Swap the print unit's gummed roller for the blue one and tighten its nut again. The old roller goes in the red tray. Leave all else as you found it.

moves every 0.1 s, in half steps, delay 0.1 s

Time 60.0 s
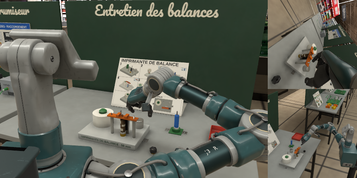C519 R507604467520586547410498543039t515509624i515584625m506544574r490540566l479539560e578577378

R412504546520492491500
R430504536515492491500
R452502524511494493500
R475500510
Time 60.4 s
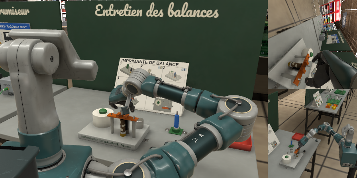C519 R491604477523578558407500537039t515509624i515584625m506544574r490540566l479539560e569574392

hold
hold
R498500499
hold
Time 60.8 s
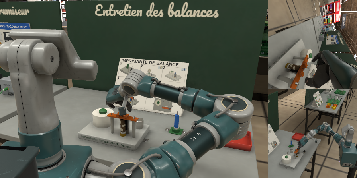C519 R489604477523577560407499537039t515509624i515584625m506544574r490540566l479539560e567573395

hold
hold
R500512504t500501500
R503526511501498498500
R503532514
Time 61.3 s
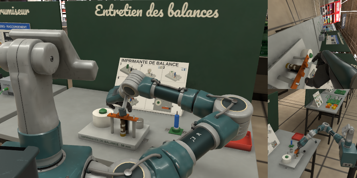C519 R489606478523577560407499537039t515510624i515584625m506544574r490540566l479539560e567574395

R502528508501498498500
R500524504
R498520499e500504500
R498510499
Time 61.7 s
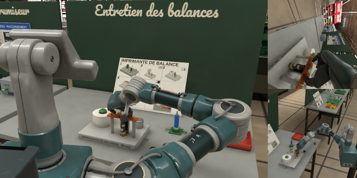C519 R490612481523576560407500535038t515510624i515584625m506544574r490540566l479539560e567577396

hold
hold
Rt501502500i500496500
Rt501505500i500494500
hold
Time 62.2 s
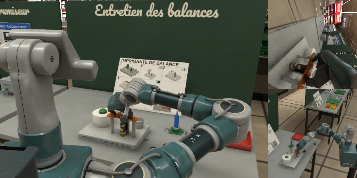C519 R490613480523576561407500536037t514510624i515581625m506544574r490540566l479539560e567577396

Ri500495500
Rt501504500i500500501
Rt501500500i500499500
Rt501508499i501492499m500500499r500500499l500500499
Rt502516498i502483497m500500497r500500497l500500497
Rt502522497i502478496
Rt502521497m500500497r500500497l501500497
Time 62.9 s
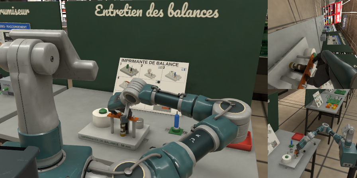C519 R490613481523576561407500535031t514515624i515577625m506544573r490540565l479539559e567577396

Rt502523496i502478495m500500497r500500497
Rm500500497l501501498
Ri503478495m500500497r500500497l500500498
R498500499
Rm500500497r500501497l500500498
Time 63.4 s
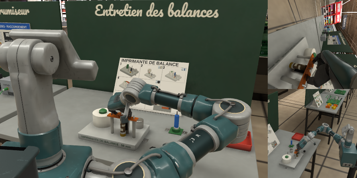C519 R490613480523576560407500536030t514515624i514576625m506544567r490540560l479540554e567577396

R498502499
Rm500500497r500501498l500501498
hold
hold
R498490499m500501499r500501499l500501499
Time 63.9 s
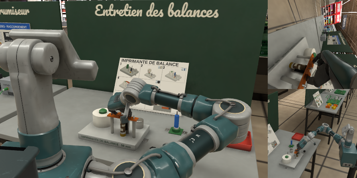C519 R490613480523576561407500536030t513515624i514576625m506544564r490541557l478541552e567577396

R498478499
R500468500
R507470497r499502499
R527480498
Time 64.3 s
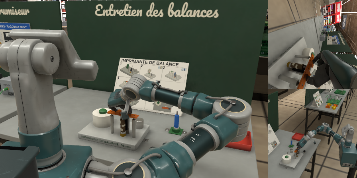C519 R490609481523576560406500535030t514515624i515576625m506545563r490542556l478542551e567576395

R555490499
R580496501
R594498500
R600498502e532514445
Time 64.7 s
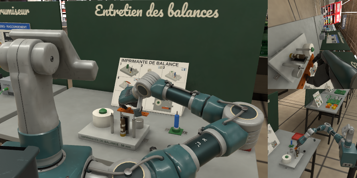C519 R504607481523576560407500535030t515515624i515576625m506545563r490543555l478542551e572577389

R600498502e528514449
R600502502e524516451
R599512501e521520456
R585536499
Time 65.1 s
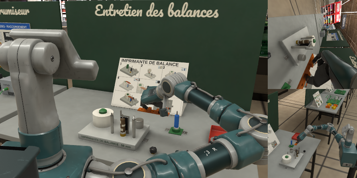C519 R526608482523576561406500535030t515515624i515576625m506545563r490543555l478542551e578580378

R567564499
R544586502
R525594502
R514594500t500522496i503477495
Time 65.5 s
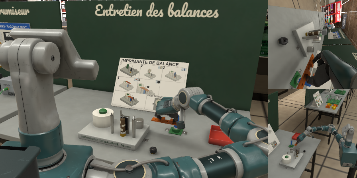C519 R539622482522577560406500535030t515515624i515576625m506545563r490543555l478542551e581586371

R511586497e503520495
R507564497e503514499
R502542497e500510500
R498528499e499510502
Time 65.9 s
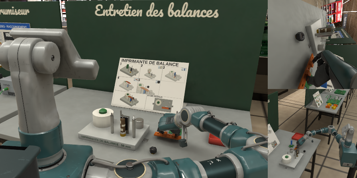C519 R541639482523576560406500535030t513515624i515576625m506545563r490543555l478542551e581590371

R497520498e500506500
R497510498e500504500
Rt501517497i502483497
Rt501506499i501494499
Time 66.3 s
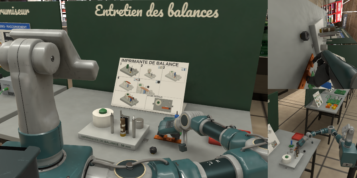C519 R541642482522576561406500535030t513515624i515577625m506545563r490543555l478542551e581592371

Rt500499500i501500500
Rt500499500i500501500
Rt500498500i500502500
Rt500498500i500502500
Rt501498500i501503500
Rt501498500
Rt501498500
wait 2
R497482498t501496500i501506501m500499504r500499502l500499501
